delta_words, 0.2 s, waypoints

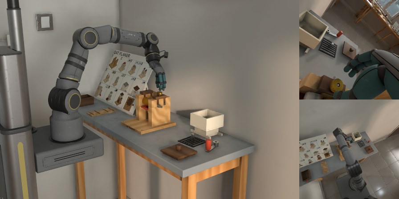R 42 424 1652, 0 100 0, 29 0 -96, 38, tips 12 14 104, 20 65 105, 5 65 105. Base. Camera 610, 0 28 96, 100 1 0

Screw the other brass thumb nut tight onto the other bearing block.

R left 1 up 16 away 6 ccw 9 open 2t500499500i500501500m500501500 B500500500
